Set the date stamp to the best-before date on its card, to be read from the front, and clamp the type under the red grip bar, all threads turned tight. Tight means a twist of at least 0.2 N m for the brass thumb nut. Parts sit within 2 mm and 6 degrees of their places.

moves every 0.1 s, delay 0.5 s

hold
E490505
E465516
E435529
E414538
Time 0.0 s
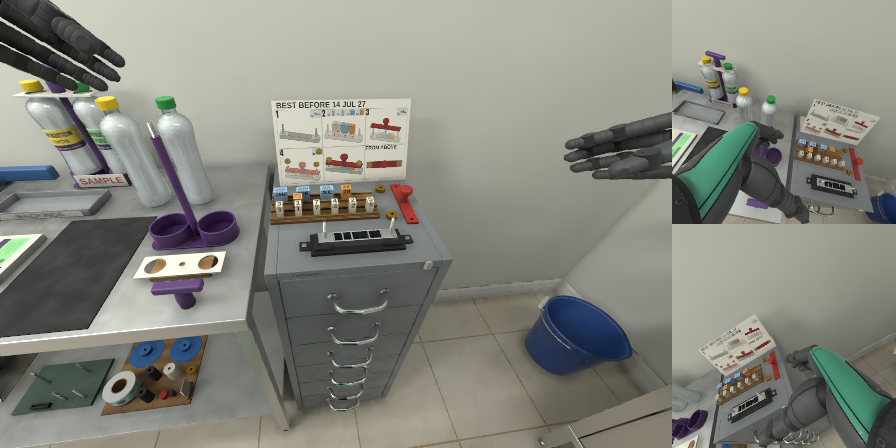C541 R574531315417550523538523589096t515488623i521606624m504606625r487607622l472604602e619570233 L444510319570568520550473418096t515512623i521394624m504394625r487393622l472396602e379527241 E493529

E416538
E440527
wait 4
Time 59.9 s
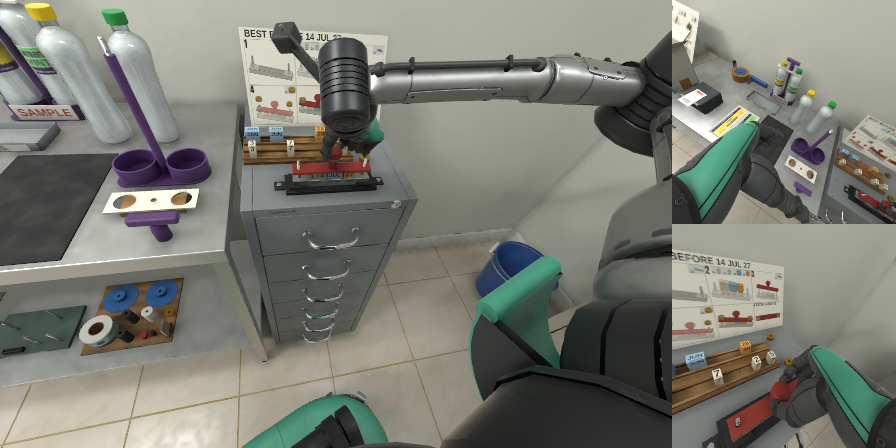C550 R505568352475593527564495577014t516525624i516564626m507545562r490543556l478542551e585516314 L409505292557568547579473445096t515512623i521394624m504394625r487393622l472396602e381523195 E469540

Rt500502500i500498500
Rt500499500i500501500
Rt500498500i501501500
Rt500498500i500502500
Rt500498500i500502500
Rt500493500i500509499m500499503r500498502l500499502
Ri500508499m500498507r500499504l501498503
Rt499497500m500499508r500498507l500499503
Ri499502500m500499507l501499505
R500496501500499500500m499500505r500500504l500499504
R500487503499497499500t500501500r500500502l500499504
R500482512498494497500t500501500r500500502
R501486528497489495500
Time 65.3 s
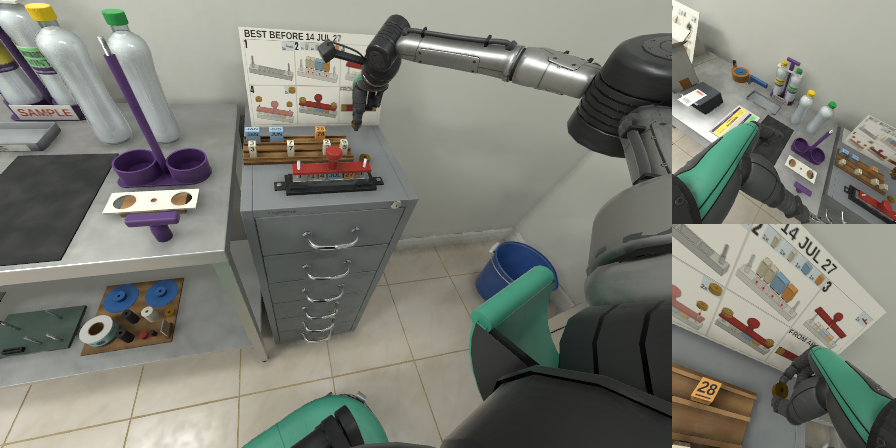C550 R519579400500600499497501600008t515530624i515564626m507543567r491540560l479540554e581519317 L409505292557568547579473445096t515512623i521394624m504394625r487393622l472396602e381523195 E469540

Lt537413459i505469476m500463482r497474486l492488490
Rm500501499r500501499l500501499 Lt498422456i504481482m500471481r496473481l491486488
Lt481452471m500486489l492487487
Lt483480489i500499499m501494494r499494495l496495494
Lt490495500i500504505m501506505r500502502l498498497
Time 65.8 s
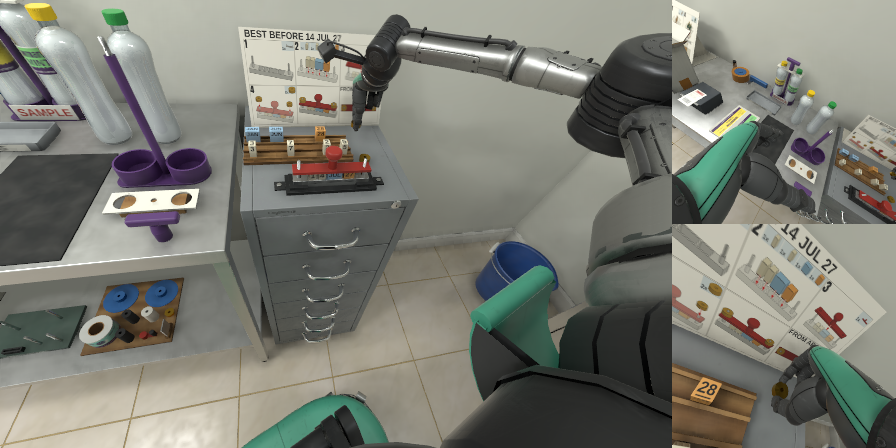C550 R519579400500600499497501600009t515530624i516564625m507544564r490541557l479540552e581519317 L409505292557568547579473445096t537501625i522388621m504388625r487391621l472395602e381523195 E469540

Lt492505509i501511511m500547522r501530518l500508506
Lt488513515i502522517m500597504r505580511l506543515
Lt480519515i502524516m501598456r507598470l514576493
Lt479514509i502515509m502559442r505568443l515569459
Lt487510505i500510505l516533452
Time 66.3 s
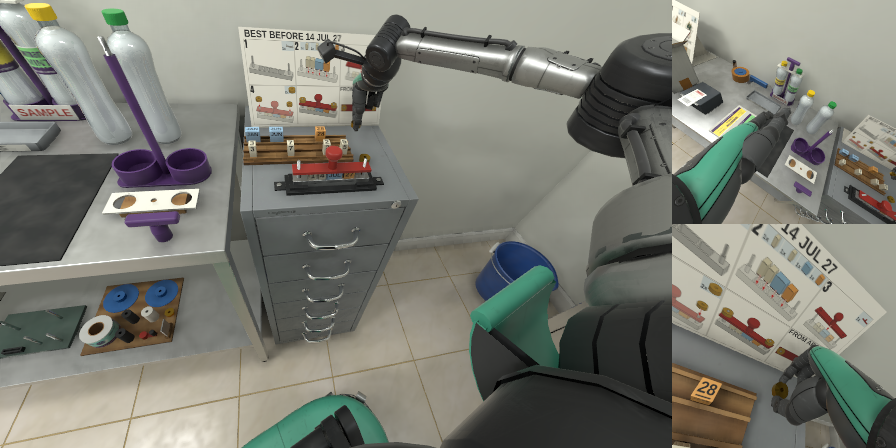C550 R519579400500600499497501600009t515530624i516564625m507545562r490542556l478542551e581519317 L409505292557568547579473445032t562400576i527357598m504349605r483358601l461380589e381523195 E469540

Lt494503499i500506503l505504470
Lt499503501m500499494r500500495l499499490
R500499499500499500500 L501500500t500502500m500499495r500499495l500499496
R500496496500495500500 L504502502501500502500
R501493490500491500500 L508505504502501503500t500501499r500499497
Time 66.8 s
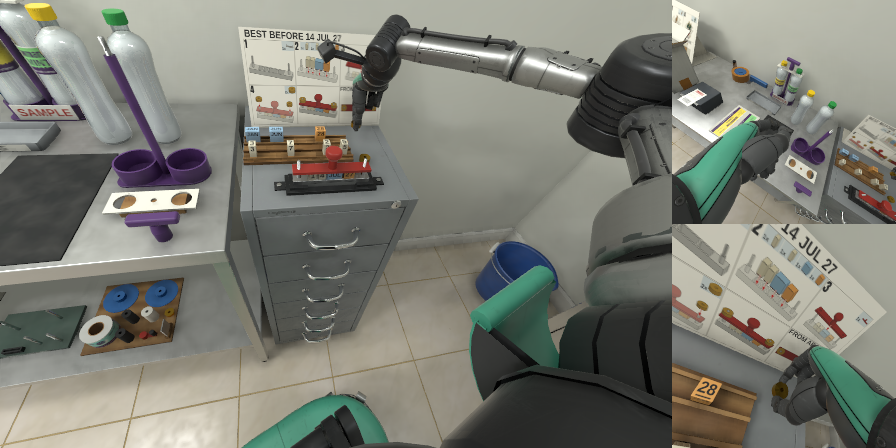C550 R519579400500600499497501600009t515530624i516564625m507545562r490542556l478542551e581519317 L409505292557568547579473445000t539417594i529384619m506460579r490462583l474459586e381523195 E469540

R504489476501487500500 L516510508503501506500t499500499
R505487461501483500500 L523515511504502509500
R505485451500481500500 L531520515505502513500
R503485448500480500500 L536523518506502515500
R501484448500480500500 L539526519507503516500
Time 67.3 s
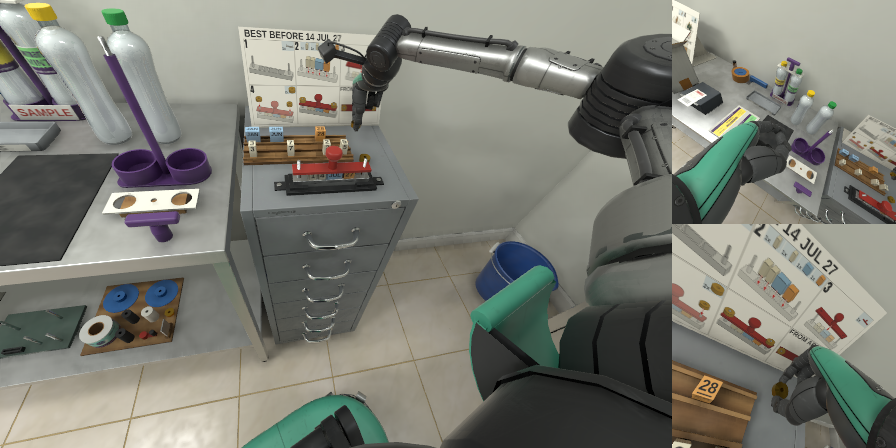C550 R519579400500600499495501600009t515530624i516564625m507545562r490542556l478542551e582519316 L410506293556568547579474445000t533422595i529390621m506460564r490463560l478462555e381523195 E469540

R499483449499480500500 L538527519508503516500
R498483449499480500500 L538527518508503515500e504502526
R499485452499481500500 L539528517507502515500
R500491465499484500500 L539528517507502516500
R500498480499489500500 L539529517508503516500
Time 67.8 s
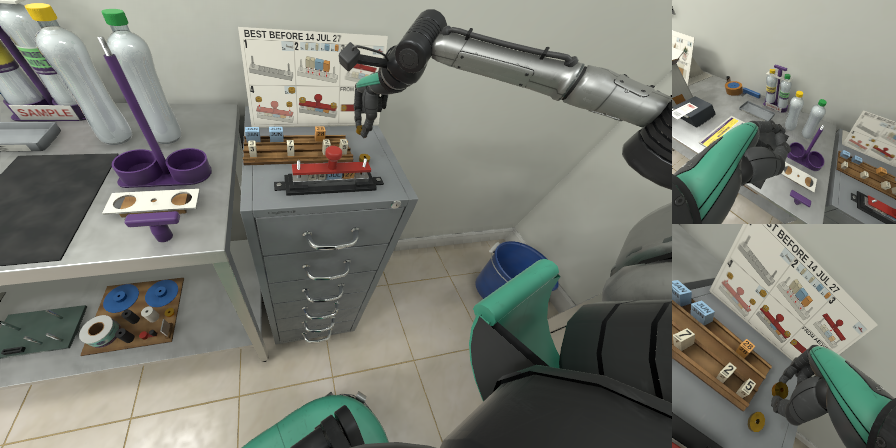C550 R521572381501600501466500594009t515530624i516564625m507545562r490542556l478542551e598523306 L422514300544574550580492441000t532422594i529390621m506460564r490463559l478462555e381524200 E469540

R500500492499494500500 L538529517508503516500
L537529517507503516500e518505540
L538529516507503516500e522503541
L538529515508502516500e525504540
L538530515508502516500e529506540
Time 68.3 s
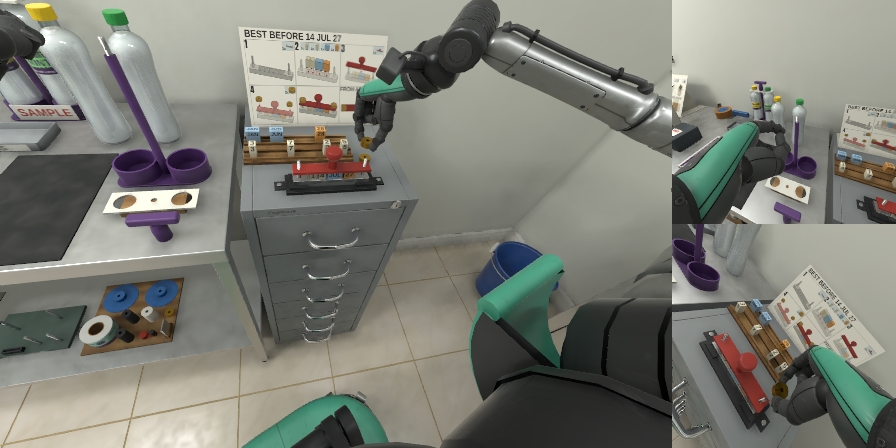C549 R521565357500600501438499578009t515530624i516564625m507545562r490542556l478542551e608529295 L441529310525577558575522438000t532422594i529390621m506460564r490463559l478462555e384526216 E469540

L537529515507503516500e532506537
L536530515507503516500e534507535
L536529515507503516500e537506532
L537530514507503516500e539507530
L536529514507503516500e541507527
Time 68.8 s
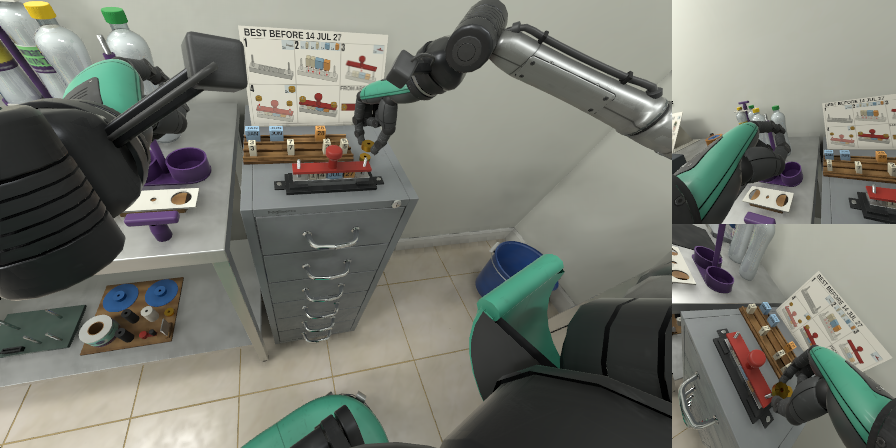C550 R521565355500600501434500575009t515530624i516564625m507545562r490542556l478542551e609529293 L460544319506574567561550439000t532422594i529390621m506460564r490463559l478462555e394529237 E469540

L536529514507503515500
L534526514507503515500e538522517
L531523511507503514500e531532509
L525520509506502511500e523534503
L517513506504502508500e516525500
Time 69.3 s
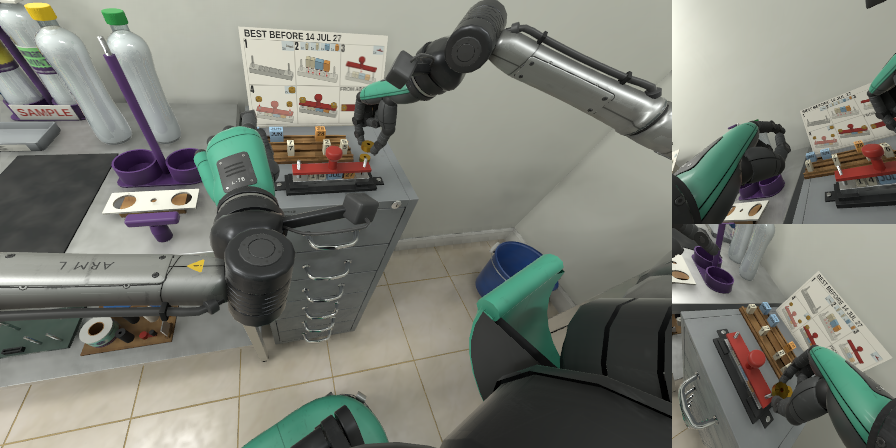C550 R520565355500600500434500575009t515530624i516564625m507545562r490542556l478542551e609529293 L478559327489564576540573444000t532422594i529390621m506460564r490463559l478462555e412532255 E469540

L511508504502501505500e509515499
L505504502e504507500
hold
hold
hold
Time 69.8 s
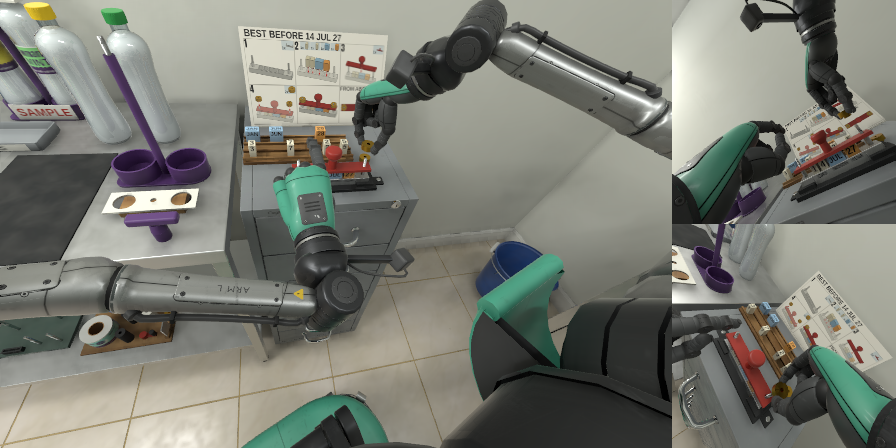C550 R520565355500600500434500575009t515530624i516564625m507545562r490542556l478542551e609529293 L494571334478550583517586452000t532422594i529390621m506460564r490463559l478462555e430544262 E469540

hold
hold
L502500503
Rt502512497r500501500 L505500507501500500500e505508498
L509501512e509516497
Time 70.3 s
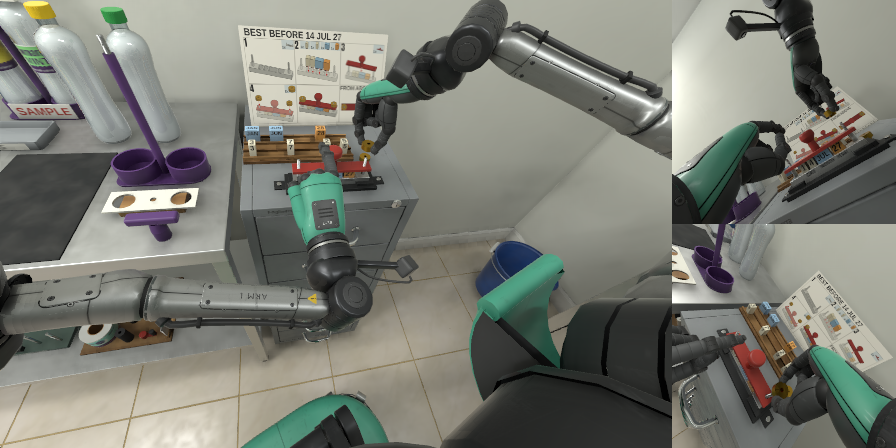C550 R521564355500600500434500575009t515530624i516564625m507545562r490542556l478542551e609529293 L497574335476548584513588454000t532422594i529390621m506460564r490463559l478462555e432548263 E469540

L512503515501500500500e512519497
L512506515e513520497
L510506513e511519496
L505505508501500499500e507515495
L503504503e504511496
Le501505497
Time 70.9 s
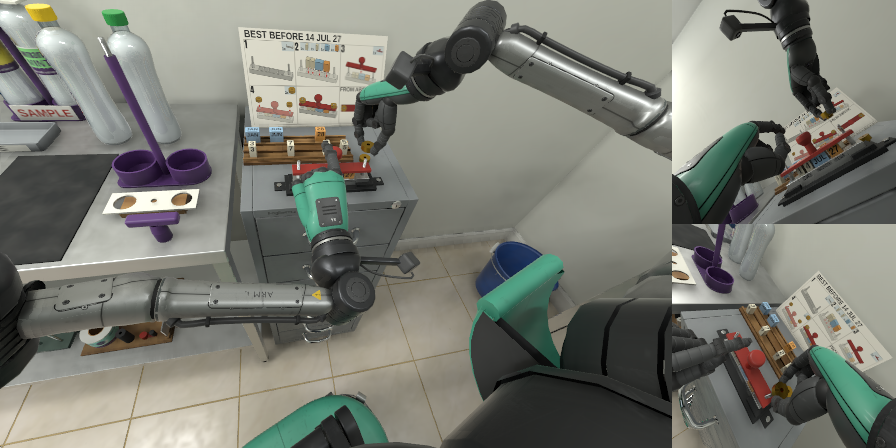C550 R520565355500600500434500575009t516529624i516563625m507545562r490543556l478542551e609529293 L499574338476547585513588454000t532422594i529390621m506460564r490463559l478462555e434551262 E469540

hold
hold
hold
hold
L500502500
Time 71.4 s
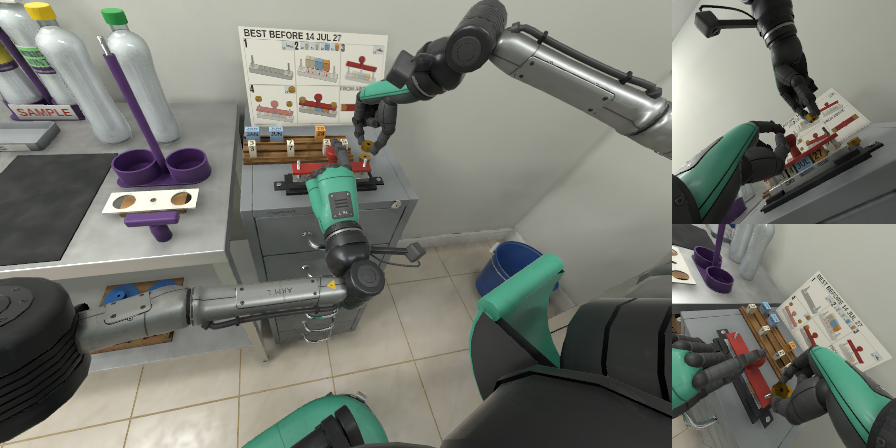C550 R520565355500600500434500575009t516529624i516563625m507545562r490543556l478542551e609529293 L503577343476547585513588455000t532422594i529390621m506460564r490463559l478462555e440559260 E469540

L500505500
L500507500
L500507500
L500507500
L500508500
L500508501
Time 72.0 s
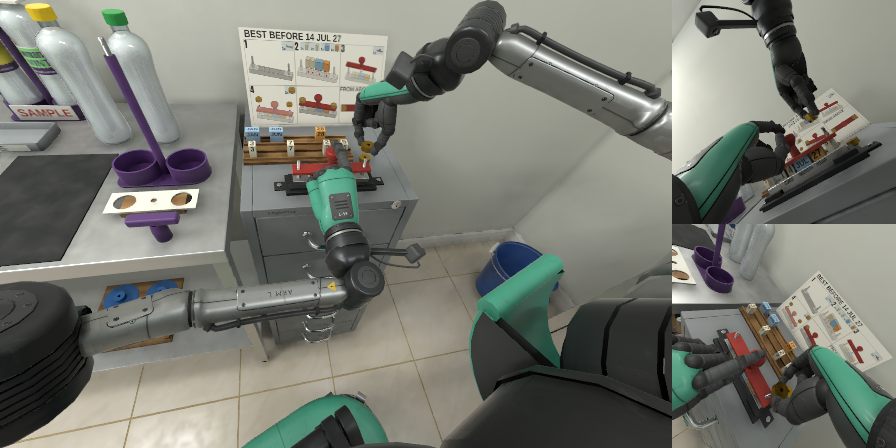C550 R520565355500600500434500575009t516529624i516563625m507545562r490543556l478542551e609529293 L503578344476547585513588455000t532422594i529390621m506460564r490463559l478462555e440560260 E469540

L500508501
hold
L499505501i499508503
Li499512505
Li499514506
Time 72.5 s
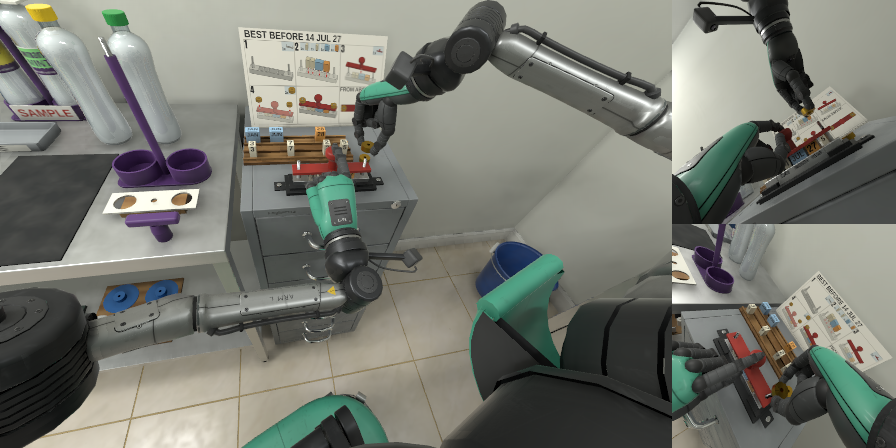C549 R520565355500600500434500575009t516529624i516563625m507545562r490543556l478542551e609529294 L503581344476546586514589456000t532422594i529385619m506460564r490463559l478462555e441562260 E469540

Li499517507
Li499518507
R500501500 Li498519507
R500503500 L500505501i498521507
R500505500 L500507501i498522508
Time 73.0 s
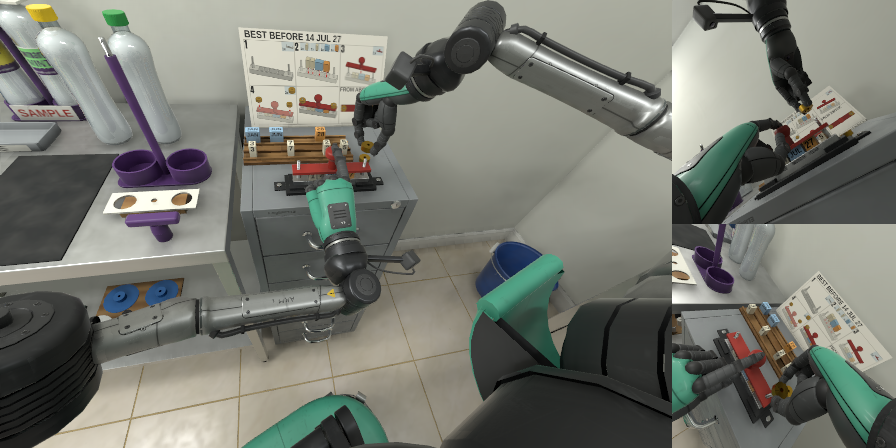C549 R520565355500600500434500575009t516529624i516563625m507545562r490543556l478542551e609529294 L503582344476545586514589457000t532422594i530381617m506460564r490463559l478462555e441563259 E469540

R501505500 Li498523508
R501506500 Li498525508
R500506500
R500506500 Li498527508
R500505501 L499507501i498529509
R500505501 Li498530509
R500506501 Li497531509
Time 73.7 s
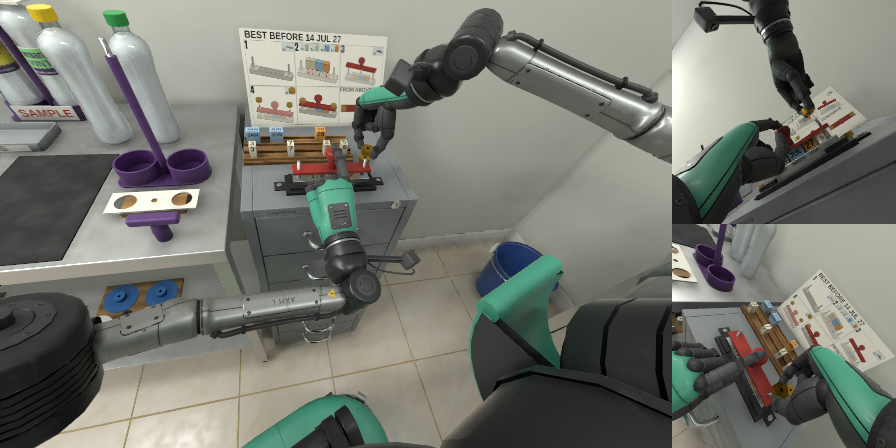C549 R521567355500600500434500575009t516529624i516563625m507545562r490543556l478542551e609530293 L503582344476545586514589457000t532422594i529381617m506460564r490463559l478462555e441563259 E469540

R500506501 Li497532508
R500500501 Li497533508
R501500502 Li496534508
Li496535508
Rt500513496i501489497 Li496536508
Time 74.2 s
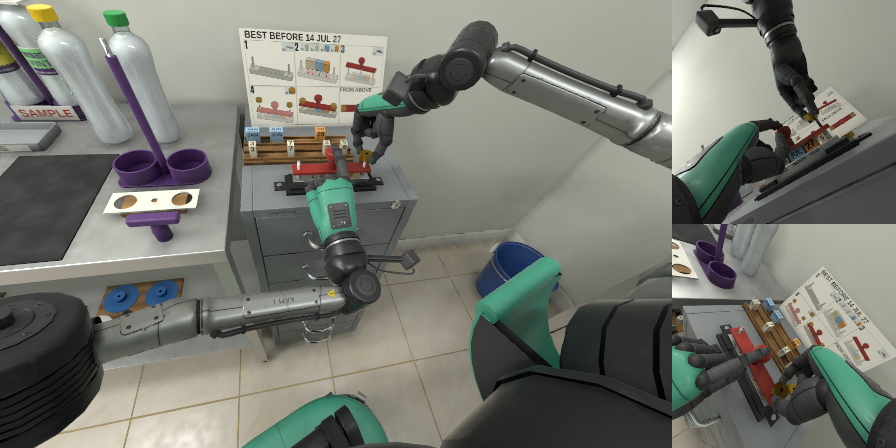C549 R521569354500600501434500575009t516529624i516563625m507545562r490543556l478542551e610530293 L503582344476544586514590458000t532422594i530382618m506460564r490463559l478462555e441563259 E469540

Li496537508
Li496538508
Li496538508
R501498502 Li496536507
R501495502 L500509501i496536507
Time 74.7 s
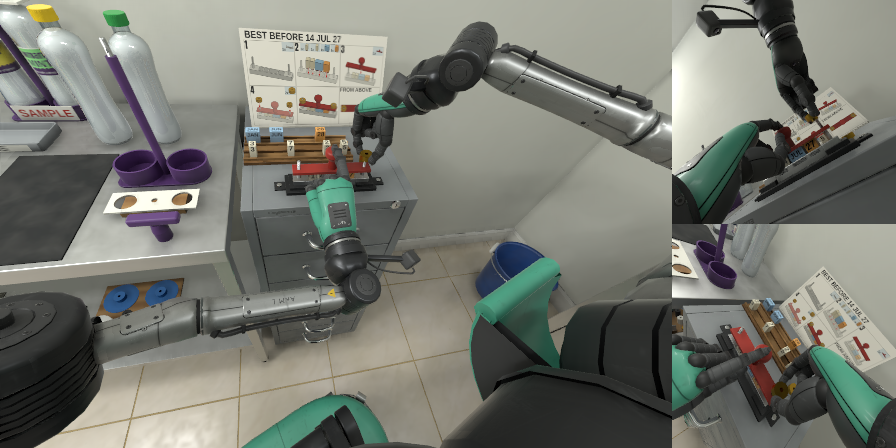C549 R521569354500600501434500575010t516529624i516563625m507545562r490543556l478542551e610530293 L503582344476544587514590458000t532422594i530383618m506460564r490463559l478462555e441563260 E469540

R500494502 L499508501
L499508501
L499508501
hold
L499508501
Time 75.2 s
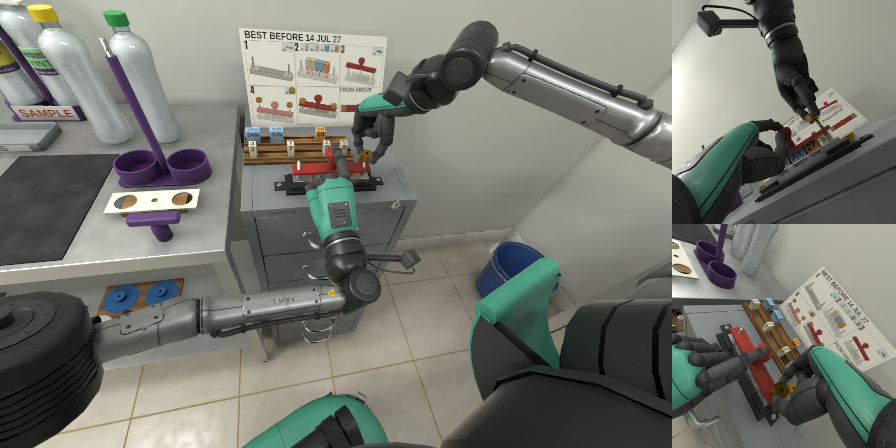C550 R521570359500600501434500575009t515530624i515564625m507545562r490543556l478542551e610531297 L504582348477544587514590458000t532422594i529385619m506460564r490463559l478462555e441564264 E469540

L499508501
L499508500i497535506
R500501502 L499508500
L499508501
Li496534506
L500508501i496533506
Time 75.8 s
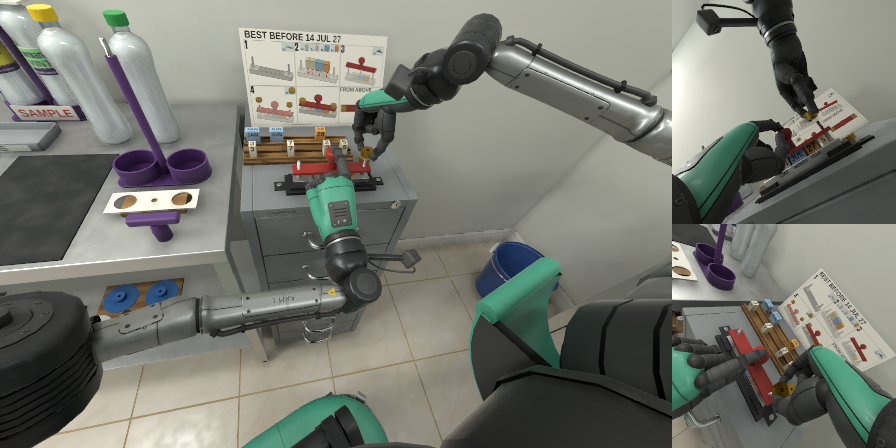C549 R521568355500600501434500575009t515530624i515564625m507545562r490543556l478542551e609530293 L503581344476544587514590458000t532422594i529387620m506460564r490463559l478462555e441562260 E469540

hold
R499501501
R499503500500499499500 L499508501
R500505500
R500506500
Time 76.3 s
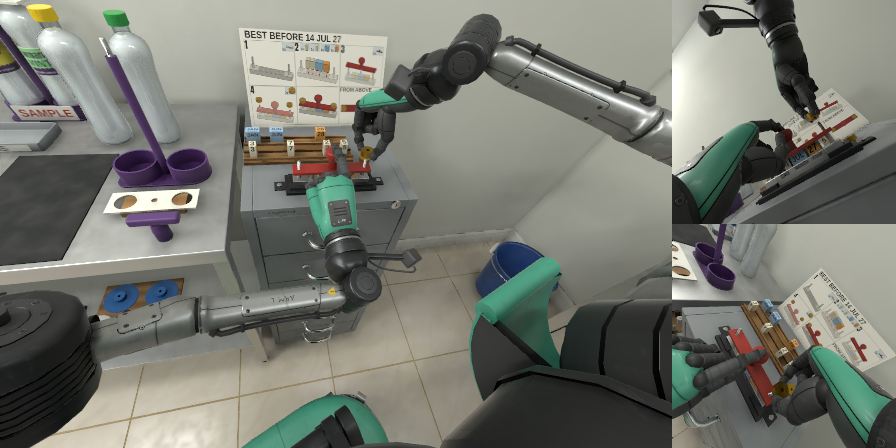C549 R521568355500600501434500575009t515530624i515564625m507545562r490543556l478542551e609530293 L503580344476544587514590458000t532422594i530388620m506460564r490463559l478462555e441562260 E469540

R500505501
R500505501 L499508501i497531506
R500506501 Li497530506
R500506501
R500505501
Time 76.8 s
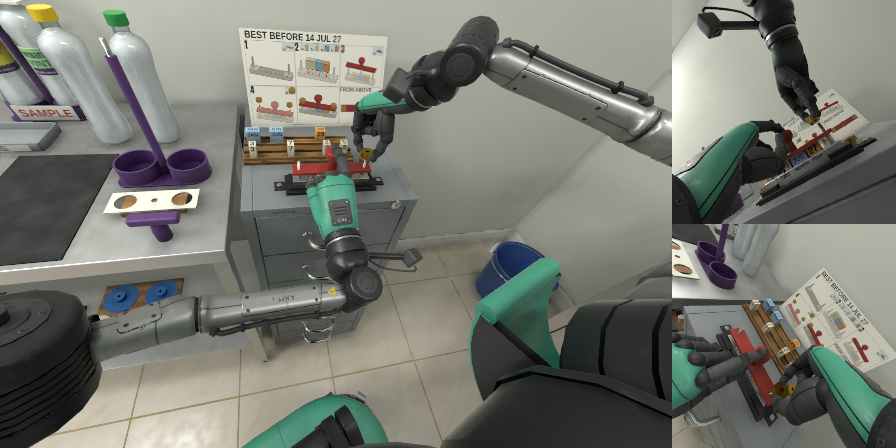C549 R521569355501600501433500574009t515530624i515564625m507545562r490543556l478542551e609530293 L503580344477544587514590458000t532422594i529390621m506460564r490463559l478462555e441562260 E469540

R500505501 L499508501
R500505501
R500504501
hold
hold
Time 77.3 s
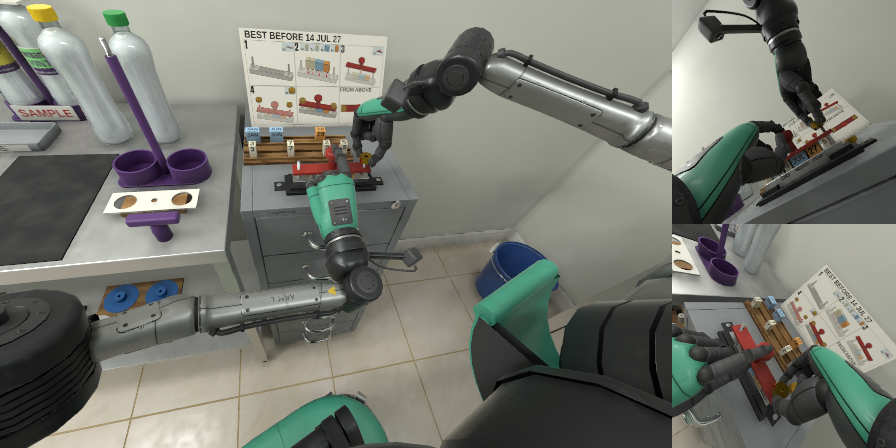C549 R521571354501600501433500574009t515530624i515564625m507545562r490543556l478542551e610530293 L503580344477544586514590458000t532422594i529390622m506460564r490463559l478462555e441562260 E469540

Rt501510497i502490497m500500501r500500501l500500501 L499508501
Rt500498500i500502500m500500502r500499502 Li496529505
Rt500495500i501505500m500500503r500499502l500499502
Rt495496500i505503500r500499502 Li497528504
Rt489500500i510499500m500500502r500500502l501499502
Rt486505500i513495500m500499502r500500502
Rt488507500i511493500 Li497527504
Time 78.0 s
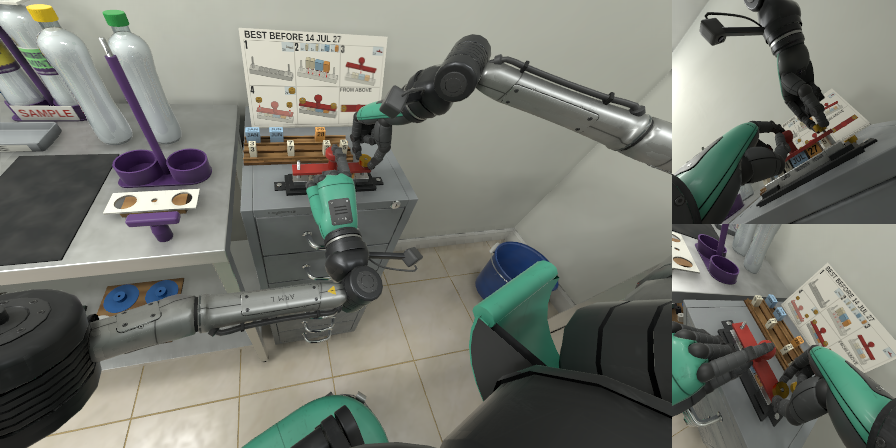C549 R521573355501600501433500574009t515530624i515564625m507545562r490543556l478542551e610530293 L503580344476544586514590458000t532422594i529391622m506460564r490463559l478462555e441562260 E469540

Rt497509500i504492499r500500501l500500501 L499508500
Rt505512499i496489498m500500501r500500501
Rt511514498i493486496l500500501
Rt512509499i494490497m500500501r500500501 Li497526505
Rt512508499i495491497
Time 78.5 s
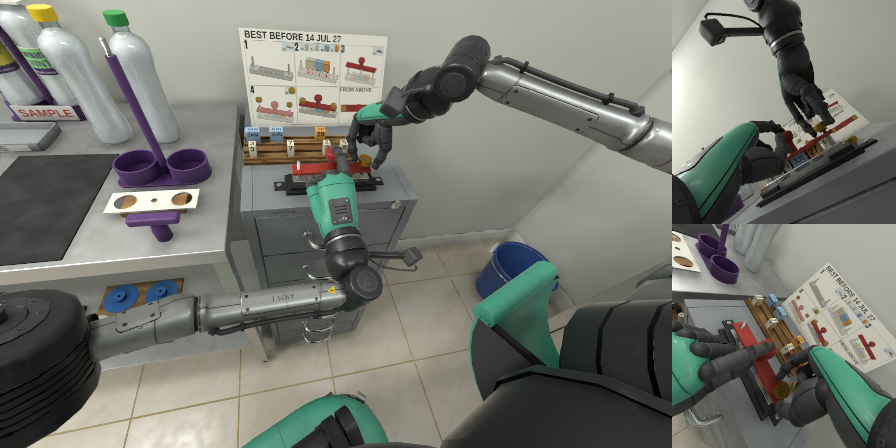C549 R521573354501600501433500574012t504528624i525566626m507545566r490542559l479541554e610530293 L503579344476544586514590458000t532422594i529391622m506460564r490463559l478462555e441562260 E469540

Rm500500501 Li497525505
Rt512510498i494491496
Rt513510497
Rt513511496i494490495 Li498526505
Rt513513495i495489495r500500501
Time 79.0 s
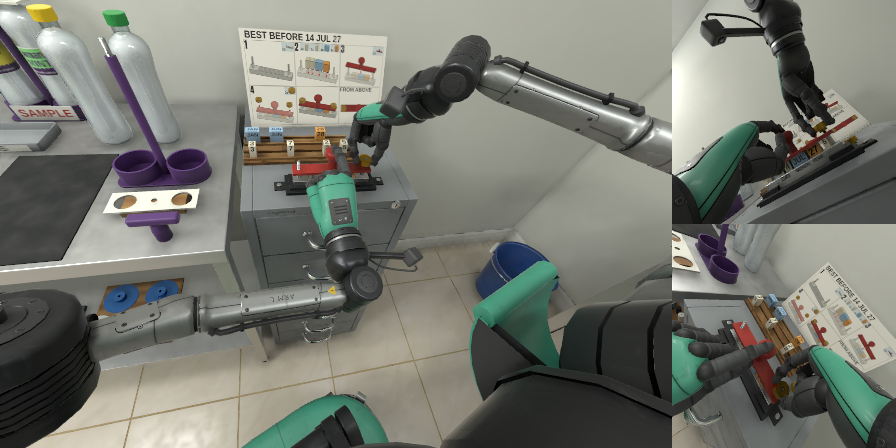C549 R521573354501600501433500574000t502536624i528558625m507544568r490542561l478541555e610530293 L503579344476545586514590458000t532422594i528391622m506460564r490463559l478462555e441562260 E469540

Ri496488495 Li498525505
Rt510515495i497487496l500500501
Rt504500500i497501500
Rt502498499i498503500
Rt501496500i500504500
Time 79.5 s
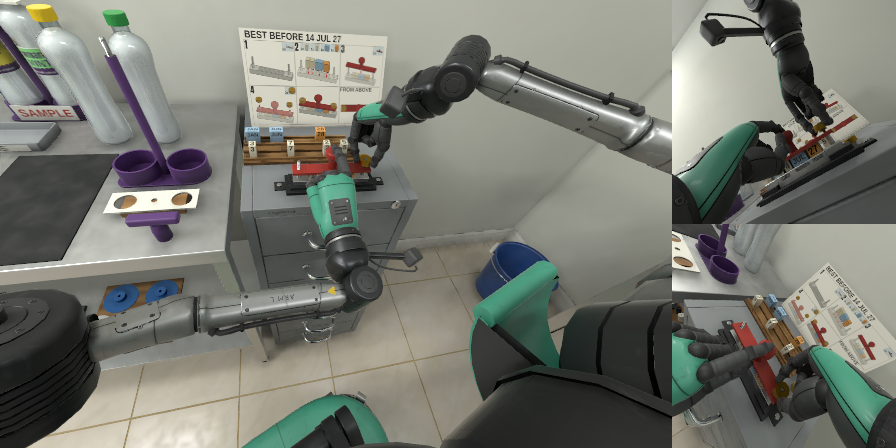C549 R521573354501600501433500574006t507531624i522562626m507544569r490542561l478541555e610530293 L503580344477545586514589457000t532422594i529391622m506460564r490463559l478462555e441562260 E469540

Rt498497500i503503500 Li497525505
Rt492500500i508500500
Rt487504500i513496500
Rt486507500i512493500
Rt493508500i507492500 Li497524505
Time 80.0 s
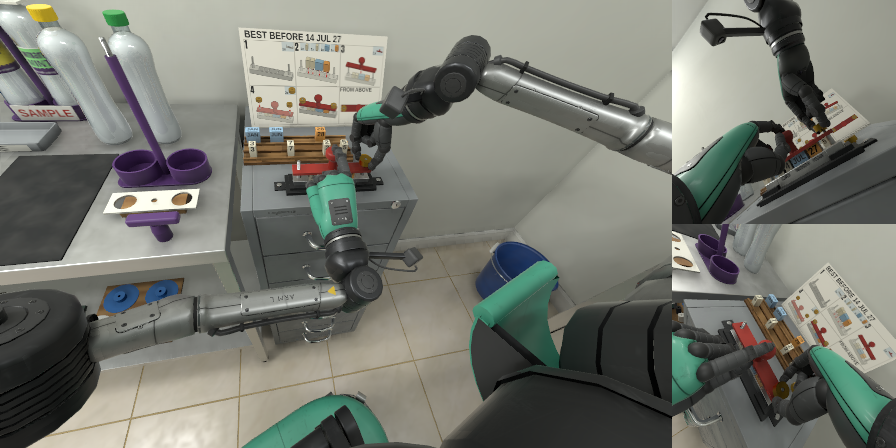C549 R521573354501600501433500574011t514529624i515566626m507544569r490542562l478541556e610530293 L503580344476545586514589457000t532422594i529391622m506460564r490463559l478462555e441562260 E469540

Rt502510499i499490498
Rt510513498i494487496
Rt511513498i493487496
Rt512509499i495491497 L499507501
Ri495491497
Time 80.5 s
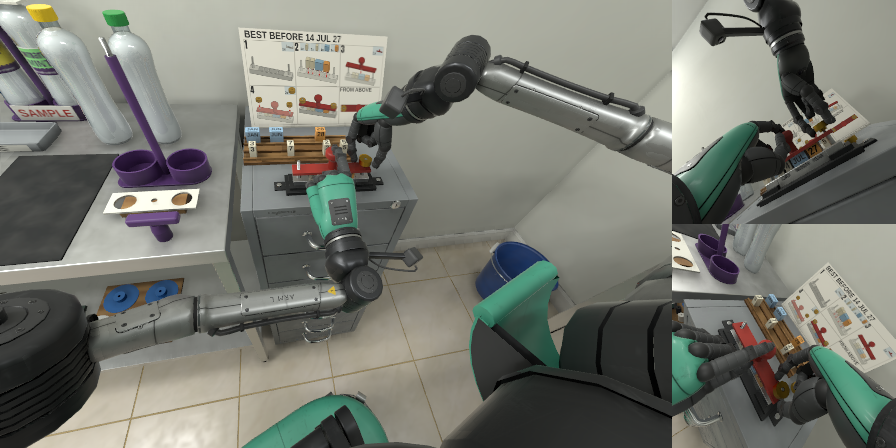C549 R521573354501600501433500574010t502529624i528565626m507544569r490542562l478541556e610530293 L503580344476545586514589457000t532422594i529391622m506460564r490463559l478462555e441562260 E469540

Rt512509498i494491496 L499508501
Rt513510497i494491496
Rt513511496i493490495
Rt513512496
Ri495488495
